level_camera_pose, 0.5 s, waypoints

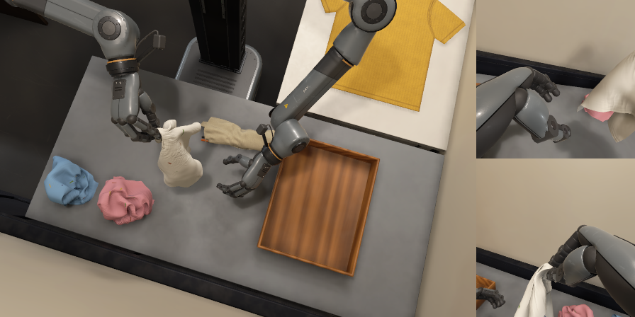R -185 748 213, 39 81 -44, -29 -34 -89, 0, tips 16 36 125, 24 50 125, 6 52 124, -13 48 121. L -37 997 160, -80 59 10, 15 3 99, 56, tips 16 -10 123, 27 -83 124, 6 -83 125, -16 -83 121. Base. Camera 1165, 0 98 20, 100 0 0
R454687303539581456471466411000t500500500i500500500m500500500r500500500 L491749290420559510515503599056t500500500i500500500m500500500r500500500 B500500500

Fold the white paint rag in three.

R454678305539581456471466411000t503518494i499490496m500497498r499501500 L482748286408539498498502600056m500501500
